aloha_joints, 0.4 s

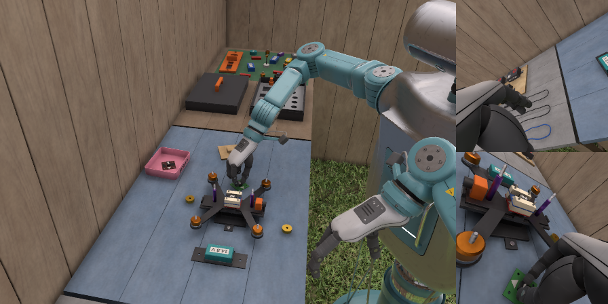R joints 84 82 -95 122 57 -38 33, 461 -322 18, -1 3 -100, 94 35 0, 0, tips 15 35 124, 16 58 126, 6 44 68. L joints 92 50 -55 140 69 -108 78, 425 187 227, 0 0 -100, -100 0 0, 96, tips 15 12 123, 21 -106 124, 4 -106 125. Torso joints 229. Base. Camera 737 564 744, -22 -80 -55, -97 25 1
[1.611, 0.878, -0.964, 2.448, 1.205, -1.893, 1.358, 1.00, 0.015, 0.012, 0.123, 0.021, -0.106, 0.124, 0.004, -0.106, 0.125, 1.470, 1.432, -1.665, 2.127, 1.000, -0.667, 0.581, 0.00, 0.015, 0.035, 0.124, 0.016, 0.058, 0.126, 0.006, 0.044, 0.068, 0.229, 0.000, 0.000, 0.000]

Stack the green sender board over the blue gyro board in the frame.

[1.611, 0.878, -0.964, 2.448, 1.205, -1.892, 1.357, 1.00, 0.015, 0.012, 0.123, 0.021, -0.106, 0.124, 0.004, -0.106, 0.125, 1.557, 1.404, -1.592, 2.130, 1.238, -0.763, 0.355, 0.00, 0.016, 0.042, 0.122, 0.017, 0.051, 0.123, 0.007, 0.045, 0.065, 0.229, 0.000, 0.000, 0.000]
